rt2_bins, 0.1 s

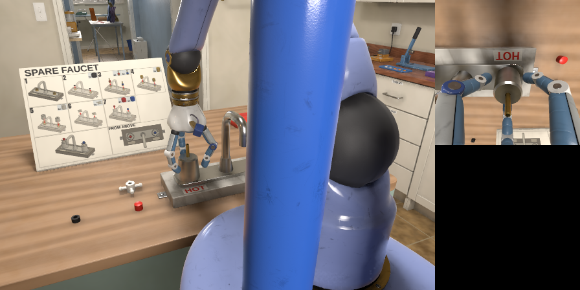R 482 78 923, 1 0 -100, 48 88 0, 62, tips 0 -39 146, 34 19 147, -34 19 147. Base. Camera -218 254 1290, 86 -31 -41, -34 -94 -1

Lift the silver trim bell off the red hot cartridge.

0 128 128 128 128 128 128 163 128 128 128 128 128 128 128 128 128 128 128 128
